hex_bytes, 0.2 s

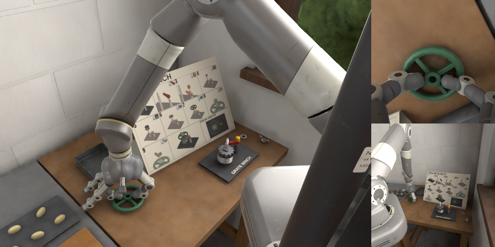R -161 715 575, 1 100 0, -99 1 -12, 26, tips 0 -27 158, 30 120 161, 0 23 159, -30 125 157. Base. Camera 726, 1 60 80, 100 -2 0

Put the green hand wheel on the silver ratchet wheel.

800800800800800800DE280080C7FE8008008008007D4807800800800800800800
